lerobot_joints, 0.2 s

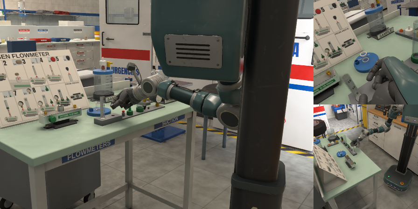R joints -17 23 24 108 21 -39 72, 489 -419 72, 72 34 -61, 42 -91 0, 17, tips 17 24 107, 17 69 107, 6 43 74, -10 40 66, -21 39 59. Torso joints 765. Base. Camera -106 652 395, 34 -91 -25, -94 -35 2
{"j1.pos": -16.6, "j2.pos": 23.0, "j3.pos": 24.1, "j4.pos": 107.9, "j5.pos": 21.4, "j6.pos": -38.9, "j7.pos": 72.2, "grip.pos": 17, "thumb_x.pos": 16.9, "thumb_y.pos": 24.5, "thumb_z.pos": 106.5, "index_x.pos": 17.2, "index_y.pos": 68.7, "index_z.pos": 107.3, "middle_x.pos": 6.0, "middle_y.pos": 43.3, "middle_z.pos": 74.5, "ring_x.pos": -10.0, "ring_y.pos": 39.9, "ring_z.pos": 65.7, "little_x.pos": -21.4, "little_y.pos": 39.4, "little_z.pos": 59.1, "t1.pos": 765.4, "forward.pos": 0.0, "left.pos": 0.0, "turn_left.pos": 0.0}

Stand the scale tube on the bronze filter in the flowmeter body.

{"j1.pos": -16.6, "j2.pos": 22.9, "j3.pos": 24.1, "j4.pos": 107.9, "j5.pos": 21.5, "j6.pos": -38.9, "j7.pos": 72.2, "grip.pos": 18, "thumb_x.pos": 16.8, "thumb_y.pos": 24.3, "thumb_z.pos": 106.5, "index_x.pos": 17.1, "index_y.pos": 68.7, "index_z.pos": 107.3, "middle_x.pos": 6.0, "middle_y.pos": 43.4, "middle_z.pos": 74.6, "ring_x.pos": -10.1, "ring_y.pos": 39.8, "ring_z.pos": 65.7, "little_x.pos": -21.1, "little_y.pos": 39.4, "little_z.pos": 59.1, "t1.pos": 765.4, "forward.pos": 0.0, "left.pos": 0.0, "turn_left.pos": 0.0}
